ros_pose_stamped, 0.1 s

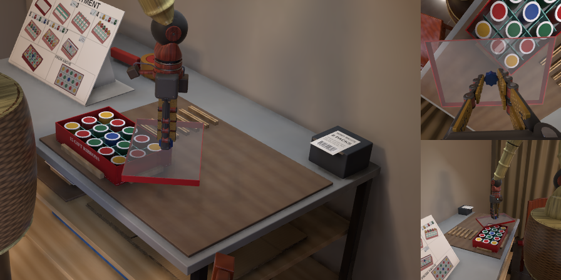R 430 -270 119, 0 -1 -100, 77 63 0, 31. Base. Camera -626 -1236 913, 69 54 -49, 65 -76 7
pose: {position: {x: 0.4296, y: -0.2700, z: 0.1190}, orientation: {x: 0.428, y: 0.904, z: -0.003, w: 0.002}}
gripper: {position: 0.0311}
base: {forward: 0.0000, left: 0.0000, turn_left: 0.000}

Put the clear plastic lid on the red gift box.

pose: {position: {x: 0.4277, y: -0.2315, z: 0.1174}, orientation: {x: 0.352, y: 0.936, z: 0.002, w: 0.001}}
gripper: {position: 0.0151}
base: {forward: 0.0002, left: 0.0000, turn_left: 0.000}
